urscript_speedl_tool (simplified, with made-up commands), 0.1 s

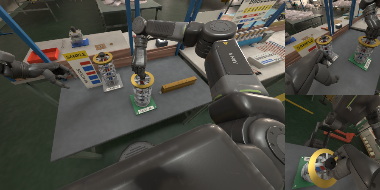R 2 381 409, 0 100 0, -10 0 -100, 22, tips 14 21 125, 15 73 126, 7 43 75, -10 40 66, -21 39 59. L -343 340 314, 50 86 -7, -16 1 -99, 28, tips 15 -17 124, 15 -77 125, 6 -44 74, -10 -40 66, -22 -39 60. Base. Head -21 54. Camera 681, 1 82 57, 100 -1 0

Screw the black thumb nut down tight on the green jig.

right: speedl(in_tool([0.005, -0.001, 0.002, 0.02, 0.02, 1.92]), a=5)
right: rq_move(241)
right: set_thumb([0.005, 0.065, -0.020])
right: set_index([0.006, -0.067, -0.021])
right: set_middle([0.000, 0.000, -0.010])
right: set_ring([0.000, 0.000, -0.016])
right: set_little([0.004, 0.000, -0.015])
left: speedl(in_tool([0.003, -0.003, 0.001, 0.00, 0.00, 0.00]), a=5)
left: rq_move(180)
left: set_thumb([0.000, 0.000, 0.000])
left: set_index([0.000, 0.000, 0.000])
left: set_middle([0.000, 0.000, 0.000])
left: set_ring([0.000, 0.000, 0.000])
left: set_little([0.000, 0.000, 0.000])
set_base([0.000, 0.000, 0.00])
set_head([0.00, 0.00])
